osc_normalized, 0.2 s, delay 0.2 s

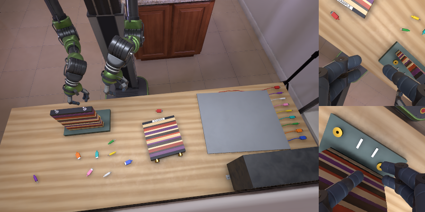R 544 -118 1048, 7 -1 -100, -63 77 -5, 25, tips 0 -21 144, 12 22 146, -12 22 146. L 595 126 1208, 0 0 -100, 61 -79 0, 31, tips 0 25 145, 12 -24 147, -12 -23 146. Base. Camera 1074 296 1923, -47 3 -88, 7 100 0

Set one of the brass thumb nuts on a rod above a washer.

[0.016, 0.079, -0.149, 0.028, -0.005, -0.148, 0.50, 0.000, 0.000, 0.000, 0.000, 0.000, 0.000, 0.000, 0.000, 0.000, 0.000, 0.000, 0.000, 0.000, 0.000, 0.000, 0.51, 0.000, 0.000, 0.000, 0.000, 0.000, 0.000, 0.000, 0.000, 0.000, 0.000, 0.000, 0.000]
